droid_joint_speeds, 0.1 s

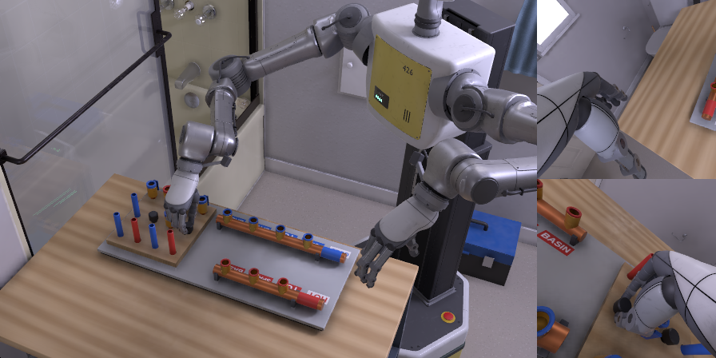R joints 57 38 -59 96 49 -61 32, 721 -69 58, 0 0 -100, 82 57 0, 9, tips 15 32 134, 17 66 135, 7 47 77, -10 43 69. L joints 21 108 -12 106 -83 59 -159, 525 457 304, 0 0 -100, -100 0 0, 104, tips 9 10 133, 25 -112 135, 6 -113 135, -11 -113 131. Torso joints 703. Base. Camera 1162 1071 1230, -39 -66 -64, -86 52 0

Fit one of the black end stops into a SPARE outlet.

[0.03, 0.00, 0.01, 0.01, 0.03, -0.03, 0.00, 1.00, 0.000, 0.000, 0.000, 0.000, 0.000, 0.000, 0.000, 0.001, -0.012, 0.000, 0.000, -0.012, 0.00, 0.00, 0.00, 0.00, 0.00, 0.00, 0.00, 0.00, 0.000, 0.000, 0.000, 0.000, 0.000, 0.000, 0.000, 0.000, 0.000, 0.000, 0.000, 0.000, 0.001, 0.000, 0.000, 0.00]
